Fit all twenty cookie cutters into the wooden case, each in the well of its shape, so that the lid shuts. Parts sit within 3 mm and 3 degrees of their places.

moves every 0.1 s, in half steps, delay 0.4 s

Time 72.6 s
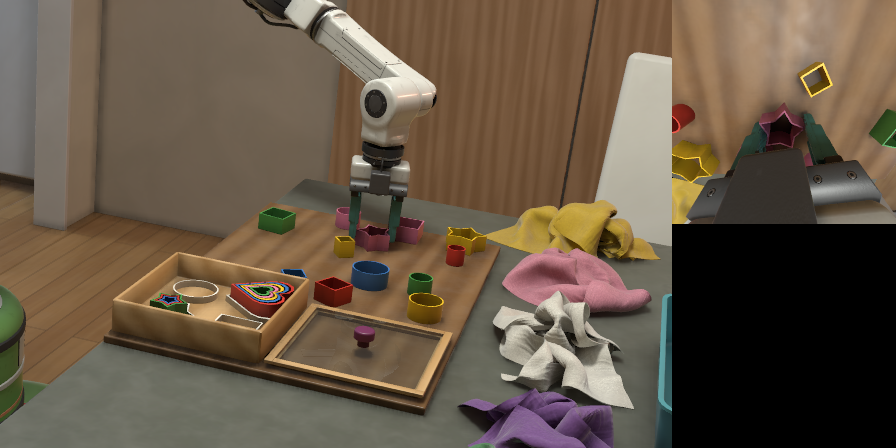C519 R531653697499600501400499501055e480560751

R461466444500494500500e511490493
R443488419500492500500e518506477
R432496402500490500500e523516464
R427500395500490500500e526524452
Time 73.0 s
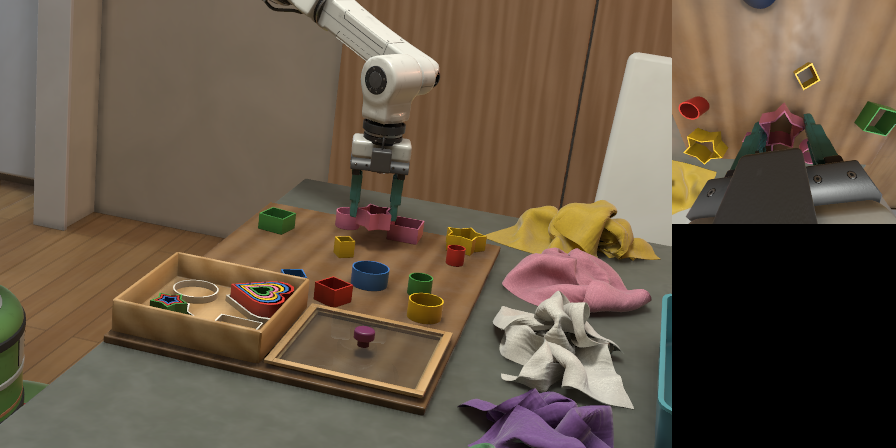C519 R530640695500600501400500501055e481553755

R425500395500490500500e529526442
R425500395500488502500e528532436
R425500393498488502500e526534428
R427500395498490500500
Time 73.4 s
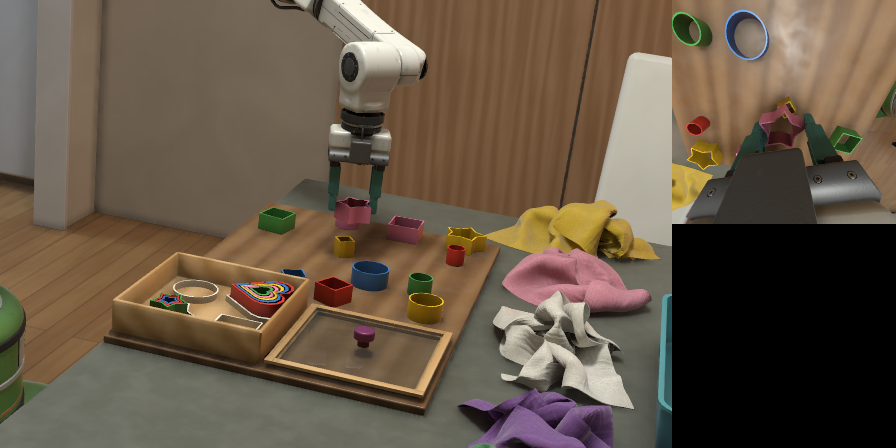C519 R517638677500600500400500494055e485556747

R427500395500490500500
R425500395500488500500
R425500395500488500500
R425500395500490500500e509530392
